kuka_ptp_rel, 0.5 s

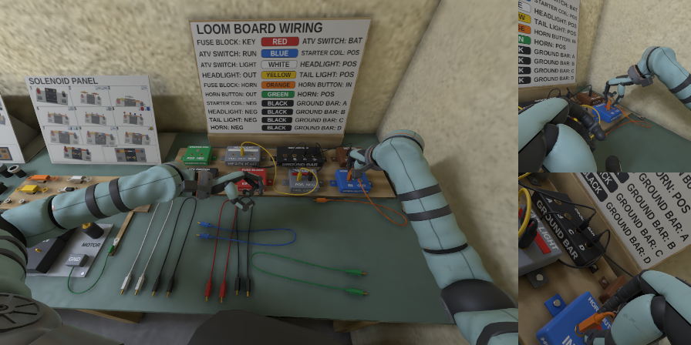R joints 44 21 -17 90 55 -99 39, 587 -142 72, 2 -5 -100, 93 36 0, 7, tips 13 26 105, 13 54 106, 5 37 64. L joints 27 66 -37 126 104 -28 42, 381 94 147, -28 -84 -47, -94 34 -6, 12, tips 14 -22 91, 15 -56 91, 5 -37 62. Torso joints 279. Base. Head 14 43. Camera 119 21 545, 65 18 -74, 24 -97 -2

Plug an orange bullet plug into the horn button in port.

R: PTP_REL {A1 1.37, A2 1.86, A3 0.09, A4 -3.47, A5 8.41, A6 4.01, A7 -14.68}
R: GRIP(0.0)
R: SET_thumb({thumb_x 0.2, thumb_y 4.9, thumb_z 0.1})
R: SET_index({index_x 0.8, index_y -3.0, index_z -0.3})
L: PTP_REL {A1 -0.04, A2 -0.03, A3 0.05, A4 -0.08, A5 0.19, A6 -0.05, A7 -0.17}
L: GRIP(12.1)
